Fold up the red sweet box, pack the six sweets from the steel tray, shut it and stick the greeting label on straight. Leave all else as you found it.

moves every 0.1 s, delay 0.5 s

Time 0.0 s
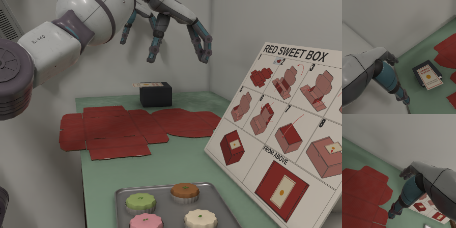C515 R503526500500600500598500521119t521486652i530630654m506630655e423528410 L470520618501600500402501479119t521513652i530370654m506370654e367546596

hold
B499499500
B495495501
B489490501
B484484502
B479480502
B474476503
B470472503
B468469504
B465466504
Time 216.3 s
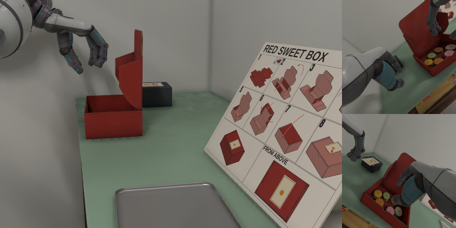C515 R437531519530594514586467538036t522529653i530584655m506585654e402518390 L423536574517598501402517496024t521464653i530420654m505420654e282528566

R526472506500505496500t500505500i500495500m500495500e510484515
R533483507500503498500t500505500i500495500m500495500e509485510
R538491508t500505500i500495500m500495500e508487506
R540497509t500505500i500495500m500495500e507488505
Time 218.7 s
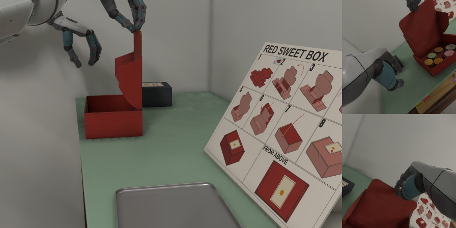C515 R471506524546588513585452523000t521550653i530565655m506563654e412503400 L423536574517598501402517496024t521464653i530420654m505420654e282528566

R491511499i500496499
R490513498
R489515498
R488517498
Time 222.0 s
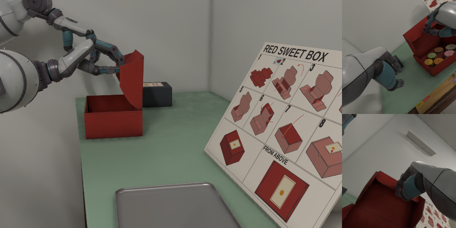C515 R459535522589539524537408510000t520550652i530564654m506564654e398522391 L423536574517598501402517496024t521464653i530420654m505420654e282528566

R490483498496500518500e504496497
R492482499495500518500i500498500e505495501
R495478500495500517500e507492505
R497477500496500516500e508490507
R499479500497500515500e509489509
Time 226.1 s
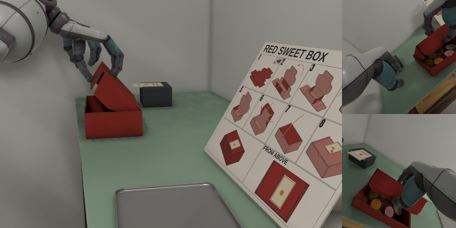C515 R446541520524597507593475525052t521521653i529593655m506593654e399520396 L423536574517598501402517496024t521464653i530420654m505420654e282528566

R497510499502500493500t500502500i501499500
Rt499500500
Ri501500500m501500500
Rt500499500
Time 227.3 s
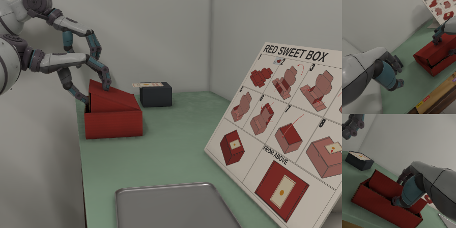C515 R441553518551585514582447522050t522523653i530593655m506593654e391529388 L423536574517598501402517496024t521464653i530420654m505420654e282528566

R499507501495500516500
R500509500497500513500
R500509500498500509500e503497506
R500507500498500505500
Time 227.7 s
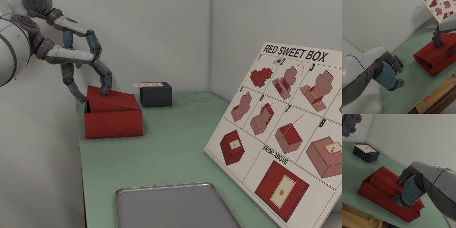C515 R439554518528596508592471527046t521527653i530592655m506594654e393527391 L423536574517598501402517496024t521464653i530420654m505420654e282528566

hold
Ri501499500m500501500
hold
R500503499500500501500t500498500i501500500m500502500 L501501501500500499500
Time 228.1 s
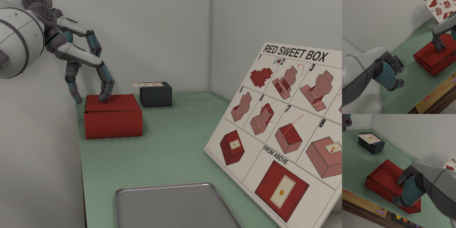C515 R438557518505600502596495528048t521524653i530592655m506592655e394526396 L423536574517598501402517496024t521464653i530420654m505420654e282528566

R499497500t500497500i501502500m500503500 L506504506500499492500
R500490500i500502500 L511507511501497485500
R502485499499499500500 L512510513502496482500
R504484496500497500500t500503500i500498500m500498500 L512509514503496481500
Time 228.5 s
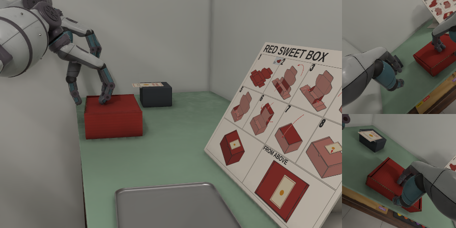C515 R438558518501600501596498528048t521524653i530593655m506592655e394525397 L423537574517598501402517496024t521464653i530420654m505420654e282528566

R507487491500493500500t500506500i500494500m500494500 L512511513502496481500
R511489487500489500500t500509500i500491500m500491500 L513511512502496481500
R515490484500486500500t500511500i500489500m500489500 L513512512503496481500e494514477
R518492481500484501500t500502500i500498500m500499500 L513512513503496481500e495509483
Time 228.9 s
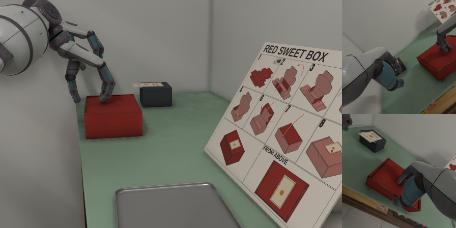C515 R437556517501600501596499528053t521522653i530595655m506595655e395525397 L427538577531595502405531494024t521464653i530420654m505420654e280531562

R519493480500483501500t501510498i500493499m500496499 L515513513502497482500e497503494
R518493480500482500500t500501500i500497500m500497500 L517515512502497483500e499496507
R518494480500482500500t500499500i500499500m500499500 L520521511502497487500e504489518
R518493480501482501500t500508498i500494498m500497499 L524523510501498491500
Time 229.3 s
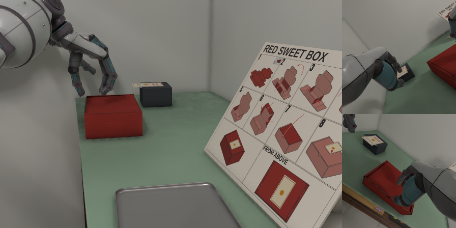C515 R441550513501600500592499540038t521529653i530587655m506587655e398522392 L433542583555583507417556490024t521464653i530420654m505420654e275538552

R518494482501482501500t500500501i500499500m500498500 L528526508500499495500
R517497483500482501500t500501500i500499500m500499500 L527530506500499498500
R516498484500483501500t501506498i500496499m500497499e510483480 L518520504
R516497485501483501500t500499500i500501500m500499500
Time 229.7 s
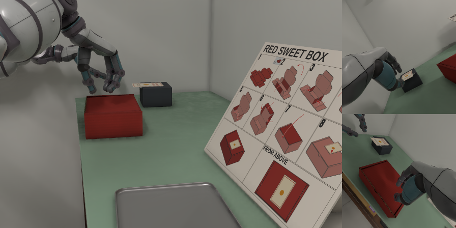C515 R448547505501600499579499562026t522535653i530581655m506582655e404516379 L441547588573567512434574489024t521464653i530420654m505420654e274540549

R515497485501482501500
R515497485500482500500m500501501
R515498486500482500500i500501501
R516499486500482501500
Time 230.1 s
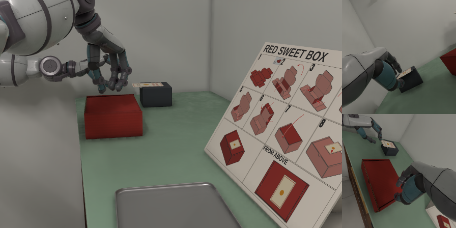C515 R456545497501600499559500580023t521537653i530579654m506581654e408509368 L453557592578562514440579488024t521464653i530420654m505420654e282531562

R516498486500483501500
R514497487500484501500
R509498492500490500500
hold
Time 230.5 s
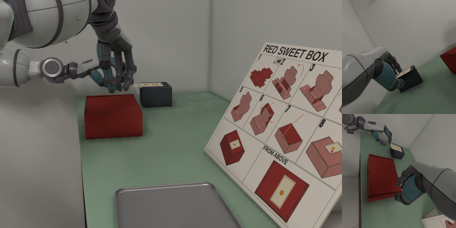C515 R462543491501600500536500593024t521536653i530580654m506580654e411502362 L453558592577562514440579488024t521464653i530420654m505420654e284530563

hold
hold
hold
hold
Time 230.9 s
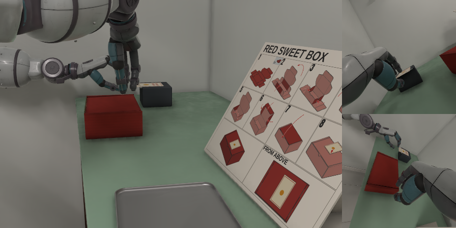C515 R469542486501600500512500599024t521536653i530580655m506580655e414497361 L453558592577562514439579488024t521464653i530420654m505420654e284531563

hold
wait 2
L510502501
L519504502501500500500
L521504503
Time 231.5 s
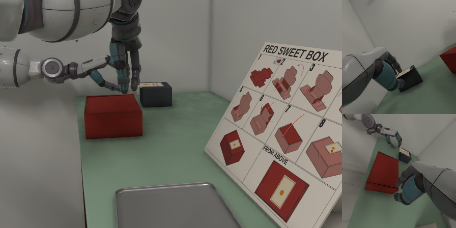C515 R469543485501600500511500599024t521536653i530580655m506580655e414497361 L453558592577562514439579488024t521464653i530420654m505420654e284531563

L517503503
L514500503
L511499502t500499500m500501500
L506498501t500496500i500503500m500504500
L503498500t500496500
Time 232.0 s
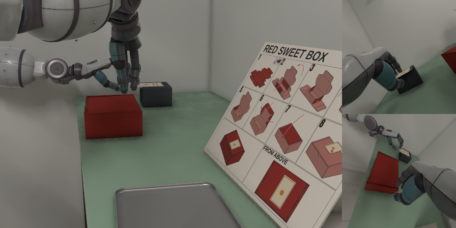C515 R469542485501600500512500599024t521536653i530580655m506580655e414497361 L458559592578561515440579489024t521464653i530420654m505420654e288530564

L501497500t500496500i500503500m500504500
L500496500t500496500i500503500m500504500
L500497500i500503500m500504500
L501497500t500496500i500504500m500504500
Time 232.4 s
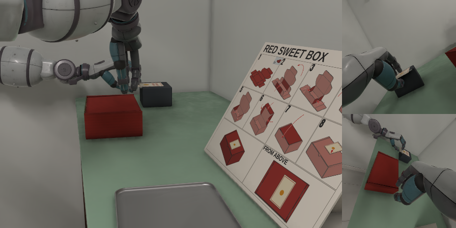C515 R469542486501600500512500599024t521536653i530580655m506580655e414497361 L464559594578561515440579489023t521464653i530420654m505420654e295528565

L501496500t500496500i500504500m500504500
L500496500t500496500i500504500m500504500
L500498500t500496500i500504500m500504500
Lt500496500i500504500m500504500
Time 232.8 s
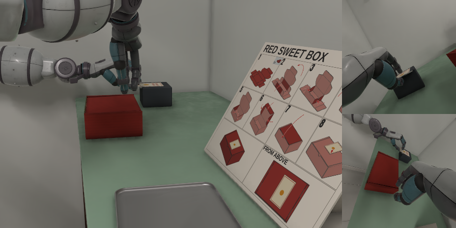C515 R469543486501600500512500599024t521536653i530580655m506580655e414497361 L464558593577562515439579489013t521459653i530424654m505426654e295528565

Lt500496500i500504500m500504500
Lt500498500i500504500m501500500
Lt500498499i500500499m501501499
Lt500494498i500502499m500502499
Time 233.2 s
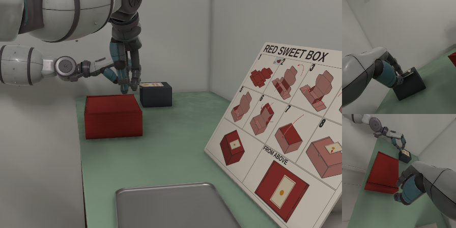C515 R469543485501600500512500599024t521536653i530580655m506580655e414497361 L464556593577562515439579489004t521454653i530429654m505431654e295529564

Lt501490497i500504498m500504499
L502495501i500506498m500504498
L503490501t501491497
L504487501m500505498
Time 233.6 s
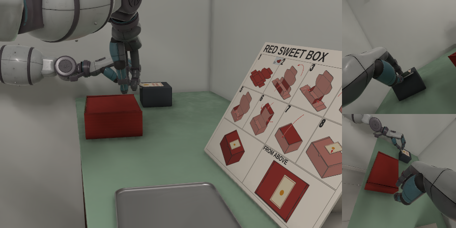C515 R469543485501600500512500599024t521536653i530580655m506580655e414497361 L464556593577562515439579489000t521452654i530433655m506433655e295529564

L504487500
L504487501
L505487501
L506487501
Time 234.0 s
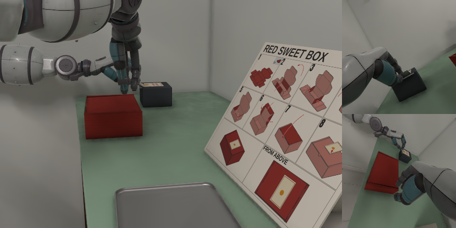C515 R469543485501600500512500599024t521536653i530580655m506580655e414497361 L465555594577562515439579489000t522450653i530433654m506433654e296529564

L507487501
L507486501
L507485501
L506484501
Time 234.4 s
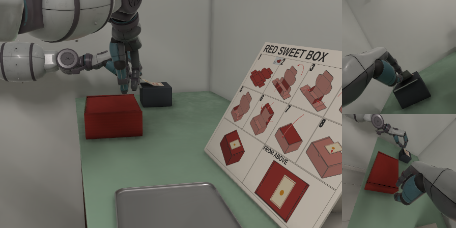C515 R469543485501600500512500599024t521536653i530580655m506580655e414497361 L467549594577562515439579489000t522450653i530433654m505434654e297531562

L505481501
L502479501
L499478499e506509486
L496480493e503513480
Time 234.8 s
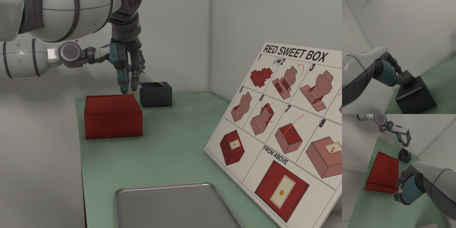C515 R469543485501600500512500599024t521536653i530580655m506580655e414497361 L470543594577562514439579489000t522450653i530433654m505434654e300532559

L493483484500500499500
L490489473499499498500
L488496462499499497500
R500500499 L487501455499500497500
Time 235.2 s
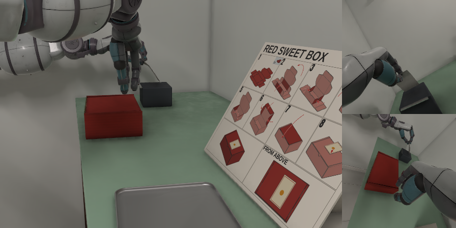C515 R469543486501600500512500599024t521536653i530580655m506580655e414497361 L471535595577562515439579489000t522450653i530433654m505434654e304534556

L487501453499500497500
L487503453499499497500
L488503453499499497500
L488502453499500497500
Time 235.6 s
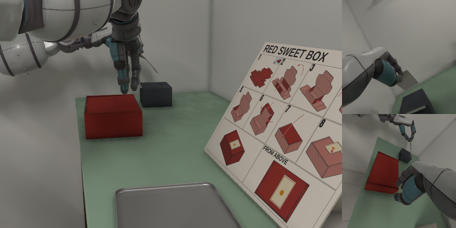C515 R469543486501600500512500599024t521536653i530580655m506580655e414497361 L467529586578561514441580488000t522450653i530433654m505434654e304540546

R500500502 L488502453499500497500
R499501507 L487503453499500497500e489511451
R499502512 L488503453499500497500e488509451
R500503519 L488503453499500497500e486506454
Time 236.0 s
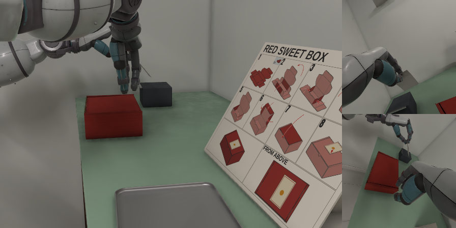C515 R469543485501600500512500599024t521536653i530580655m506580655e414497361 L462530566581557514444582486000t522450653i530433654m505434654e300551526

R500503524 L488502454499500497500e485503457
R499505526500500500500 L488504457499500498500e483501464
R498505525 L489508462499500498500e482500476
R499502516 L493513473499500498500e483500489
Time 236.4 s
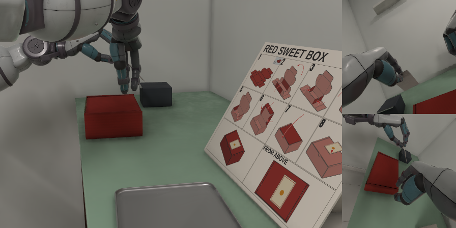C515 R469543487501600500512500599024t521536653i530580655m506580655e414497362 L456530545583554514448584485000t522450653i530433654m505434654e295556505

L496517484e487500498
L499512494e493500503
L500506498e497500503
Le500500502
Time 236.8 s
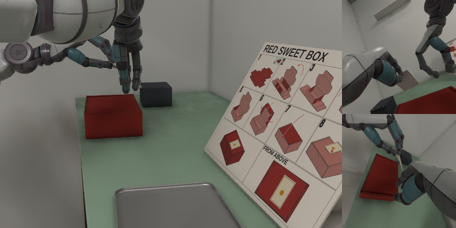C515 R468545497500600500511500599024t521536653i530580655m506580655e416498370 L451532526585551513451586484000t522450653i530433654m505434654e288558485

hold
L500501500
L499506500503500501500
L499512499506500501500
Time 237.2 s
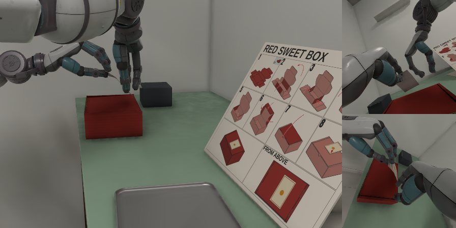C515 R468545500501600500512500599024t521536653i530580655m506580655e416498374 L450537520586550513452586483000t522450653i530433654m505434654e283558482

L497515498505500501500
L495515498503500502500
L494514498502500503500
R500500500 L493513498
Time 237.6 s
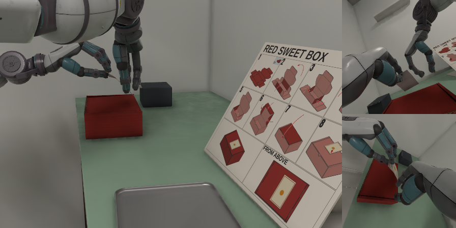C515 R468545500501600500512500599024t521536653i530580655m506580655e416498374 L450537520586550513452586484000t522450653i530433654m505434654e283558482

L493513498499500502500
L493514499499500503500
L494512499499500503500
L495511499500500503500
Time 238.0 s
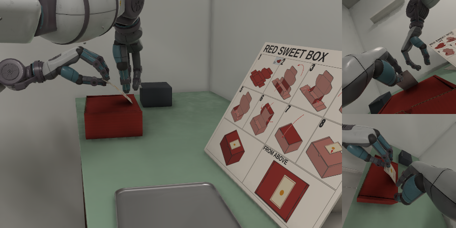C515 R468545500501600500512500599024t521536653i530580655m506580655e416498374 L448544520584551517450586489000t522450653i530433654m505434654e280558484

L497507499
hold
hold
hold
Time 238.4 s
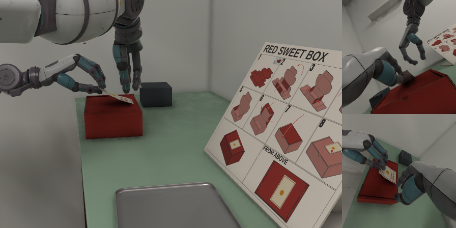C515 R468545500501600500512500599024t521536653i530580655m506580655e416498374 L445550519582554517447584489000t522450653i530433654m505434654e276558484

R498503510500499500500 L499500499
R495505520500498500500 L498500499
R494506526500498500500 L498501499
R494506526500498500500 L498500499
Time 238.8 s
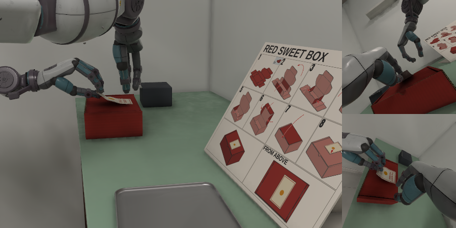C515 R468545500501600500512500599024t521536653i530580655m506580655e416498374 L444552519581556517445583489000t522450653i530433654m505434654e275558483

R494507524500497500500e501498521
R494508523
R495509523
R494513522500499500500 L500501500
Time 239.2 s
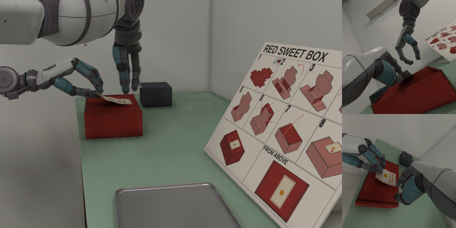C515 R467546505501600500510500600024t521536653i530580655m506580655e416498378 L443552518581556517445583489000t522450653i530433654m505434654e275558483

R495514518
R496514513
R498515506
R499513501
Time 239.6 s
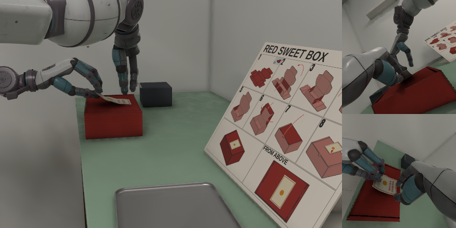C515 R465549516500600500507500600024t521536653i530580655m506580655e416498387 L443552518581556517445583489000t522450653i530433654m505434654e274557482

R500508500
R500504500
hold
Ri500501500 Lt501493498i499504499m501504498
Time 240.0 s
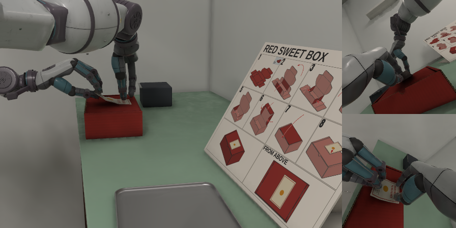C515 R463555523500600500506500600024t521536653i530580655m506580655e414500395 L443552518581556517445583489000t522450653i530433654m505434654e274557482

Lt500496499i500502499m501503499
Ri499502500 L501500501t500499500i500501500m500501500
R500504500 L502500501t500500499i501500500m499500500
Rt500500501 L503500501t500501500i500499500m499499500
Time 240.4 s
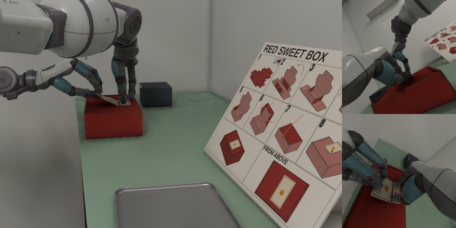C515 R463557523500600501506499600024t521535653i530579655m506580655e413501396 L443552518581556517445583489000t522450653i530433654m505434654e274557482

R500505500500501500500 L504501501
L504501501t500501500i500498500m500498500
R500504500t501500500i501500500 L503501501t500503500i500497500m500497500
R499498500 L503501501t500508500i500493500m500492500
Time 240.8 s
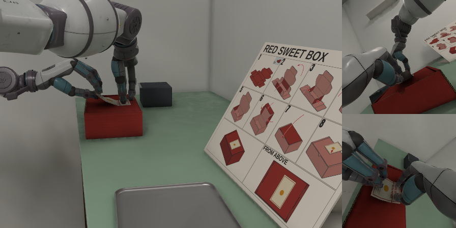C515 R463558523500600500506500600024t521536653i530580654m506580655e414501396 L443552518581556517445583489000t522451653i530433654m506434655e274557483

R497491500 L503501501t499513500i500490500m501489500
R490490498 Lt499513500
R483494496 Lt499510500
R485504496 Lt499507500
